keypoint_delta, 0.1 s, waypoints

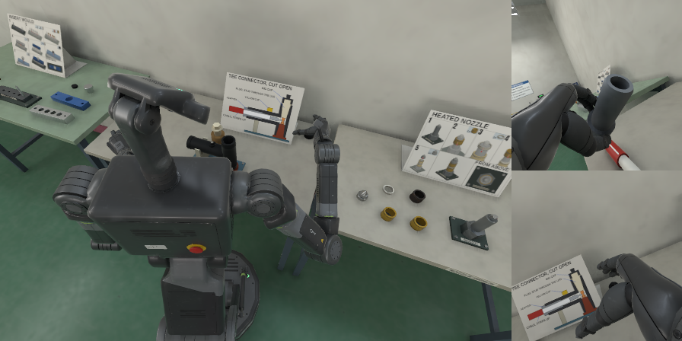R 221 673 758, -54 45 71, 75 -13 65, 96, tips 15 -12 123, 21 106 124, 4 106 125, -13 107 122, -28 104 102. L -605 872 843, -32 65 69, 55 72 -42, 45, tips 16 -17 124, 24 -77 125, 7 -77 125, -10 -43 56, -22 -42 51. Base. Camera 996, 2 79 61, 100 -3 0

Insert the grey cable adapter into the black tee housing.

R500499500t500500500 L559497511471487502508504499t503468491i498517496m500516496r500500500l500500500 B500500501
